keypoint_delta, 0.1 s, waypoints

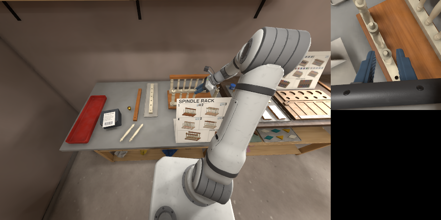R 220 522 584, -56 80 20, 34 1 94, 32. Base. Camera 706, 0 79 62, 100 0 0

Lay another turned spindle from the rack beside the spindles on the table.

R500509498500501504500500504
